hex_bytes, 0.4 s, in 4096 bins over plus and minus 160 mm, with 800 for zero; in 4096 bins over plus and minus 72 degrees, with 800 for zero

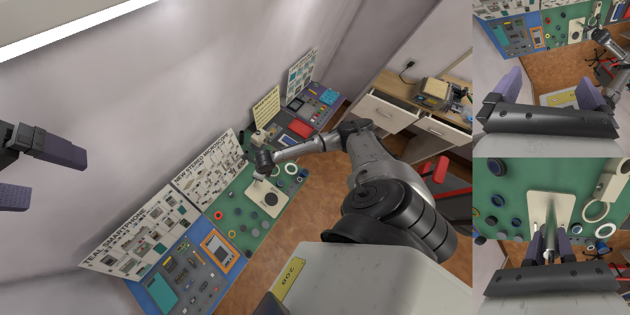R 119 762 286, 1 100 0, 43 0 90, 24. L -277 218 79, 27 96 5, 82 -26 50, 94. Base. Camera 971, 0 89 46, 100 0 0

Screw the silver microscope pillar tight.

7FF7FC7FE808800D53E40800800800800800800000800800800
